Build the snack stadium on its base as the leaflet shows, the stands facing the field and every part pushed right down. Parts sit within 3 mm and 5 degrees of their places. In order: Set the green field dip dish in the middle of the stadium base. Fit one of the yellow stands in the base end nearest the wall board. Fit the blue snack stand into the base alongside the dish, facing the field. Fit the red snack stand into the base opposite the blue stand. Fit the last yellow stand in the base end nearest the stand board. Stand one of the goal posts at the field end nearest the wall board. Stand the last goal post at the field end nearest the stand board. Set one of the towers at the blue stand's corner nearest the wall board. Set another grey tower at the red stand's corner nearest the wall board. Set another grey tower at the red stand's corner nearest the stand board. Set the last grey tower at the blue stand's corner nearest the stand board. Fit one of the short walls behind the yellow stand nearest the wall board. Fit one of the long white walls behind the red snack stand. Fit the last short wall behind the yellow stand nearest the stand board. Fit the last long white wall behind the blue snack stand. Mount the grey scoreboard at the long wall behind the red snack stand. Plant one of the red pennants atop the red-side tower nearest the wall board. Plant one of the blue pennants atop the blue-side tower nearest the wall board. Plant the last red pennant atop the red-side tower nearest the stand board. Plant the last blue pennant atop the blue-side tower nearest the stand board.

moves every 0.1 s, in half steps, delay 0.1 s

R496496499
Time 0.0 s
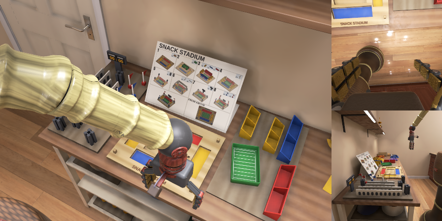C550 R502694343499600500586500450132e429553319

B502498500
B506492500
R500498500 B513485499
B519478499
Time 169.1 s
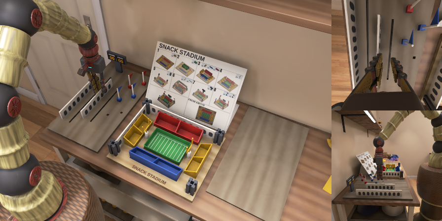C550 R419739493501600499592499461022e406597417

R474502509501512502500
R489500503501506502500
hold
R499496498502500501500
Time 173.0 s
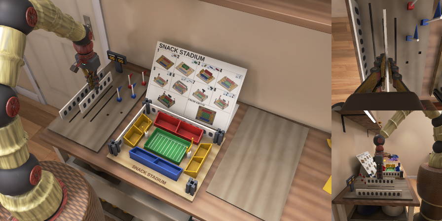C550 R418731492500600500588500453005e404592411

R575416448
R589424435498500501500
R597434429
R601444429496502499500
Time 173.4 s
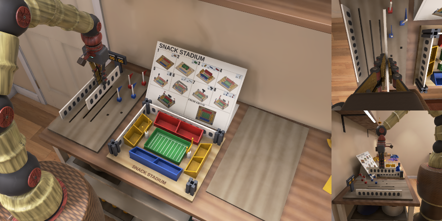C550 R434715481499600500588501453005e409584396

R600450428
R600458428
R600466426
R602474427498500499500
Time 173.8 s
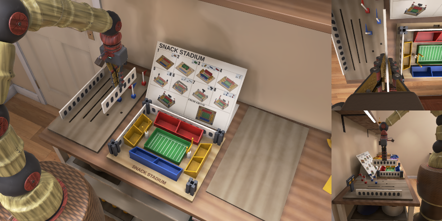C550 R452706467499600499588501452005e412581388

R603480429
R603486429496500499500
R602490427
R600496426
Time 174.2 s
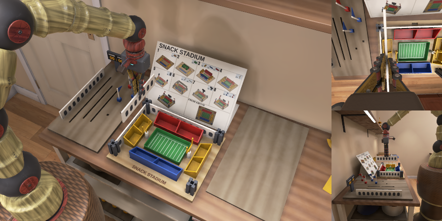C550 R474702452498600499588501452005e418580382

R600502426499502498500
R602510427496502499500
R601514429
R601522429
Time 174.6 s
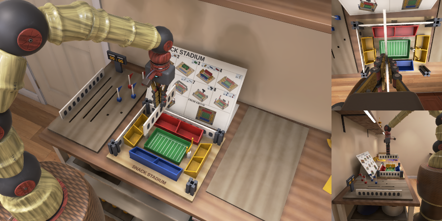C550 R495702436497600498587501451005e426581379

R600526428
R600530428
R597536429499502498500
R589544435
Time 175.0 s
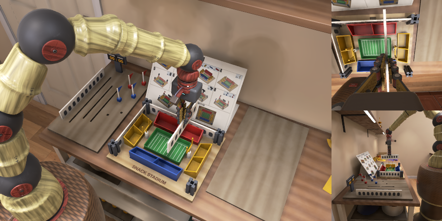C550 R516708421497600497587501451005e439586378

R580548443497500497500
R562546454
R544544467499500498500
R522532482
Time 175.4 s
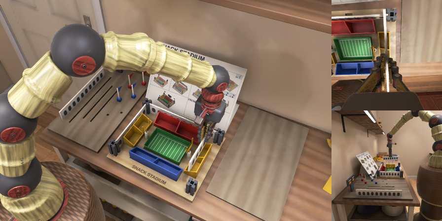C550 R535720407497600496587501450005e455595376

R509520490
hold
hold
R498498501
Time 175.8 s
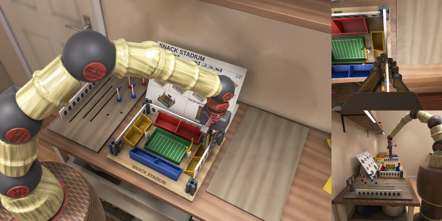C550 R537724405497600496587500450005e456596376

hold
R498498499
hold
R494496498
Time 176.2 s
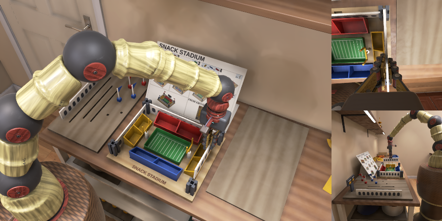C550 R537724405498600496587500450005e456597376

R494496500
hold
hold
R496496499
hold
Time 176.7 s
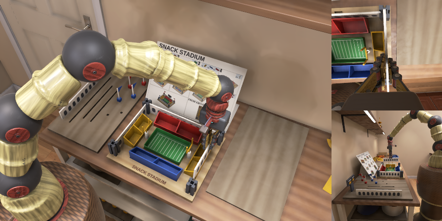C550 R537724406498600496587500450005e456596376

hold
R498498501
R498500501
R498504501
R496506499
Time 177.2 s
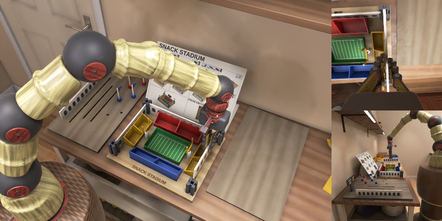C550 R537725406498600496587500450005e457597377

R496506499
R498504499
R499502502
R499502502
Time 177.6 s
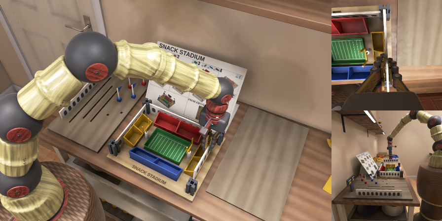C550 R537727406497600496587500450005e457598377

R496504499502500499500
R495504496505500497500
R495504496506500495500
R495504496
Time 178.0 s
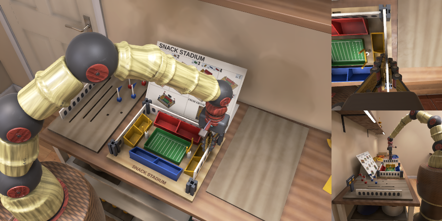C550 R537729406499600499587500450005e457597376

R497504497502500499500
hold
hold
hold
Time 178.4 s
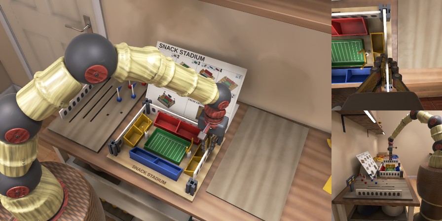C550 R537730406499600500587500450005e457598376

R496504499
R496512499
R496524499
R498534499
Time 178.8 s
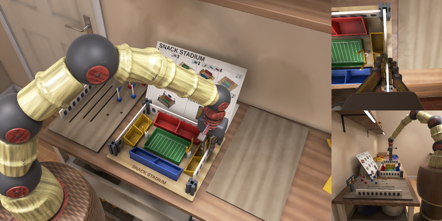C550 R537732406499600500587500450005e458598376

R498540499
R498536499
R496528499
R496522499
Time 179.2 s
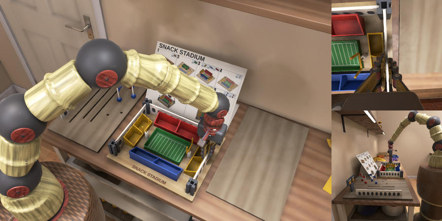C550 R537742406499600500587501450005e462603378

R496514499
R496508499
R498504499
R498502499
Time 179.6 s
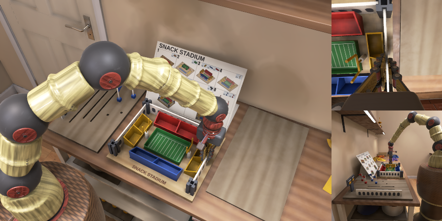C550 R537745406499600500587500450005e463605378

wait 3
R498498499
R496498499500500500510
R496498499500500500509
hold
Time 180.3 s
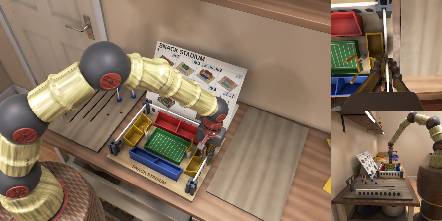C550 R537745406499600500587501450005e463605378

hold
hold
hold
R498492499
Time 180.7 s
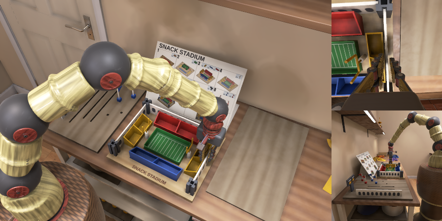C550 R536745406499600500587501450015e463605378

R498480499
R498466499
R494450500
R489442503500500500507
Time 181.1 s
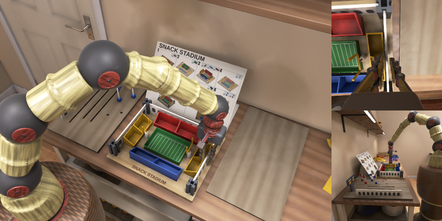C550 R537740406499600500587501450015e461602377

R478438512
R463438524
R442442539
R425452548
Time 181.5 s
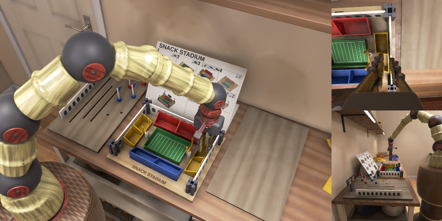C550 R531728410500600500587500450015e451594377

R412464557500498500500
R405472563
R401482564
R401492564
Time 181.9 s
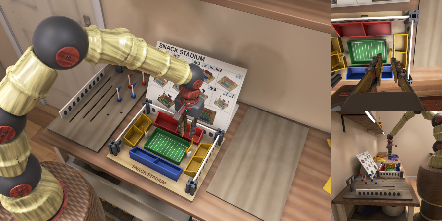C550 R512721423501600499587499451022e438588380

R400500566
R400506566
R398510565
R398514565501498502500
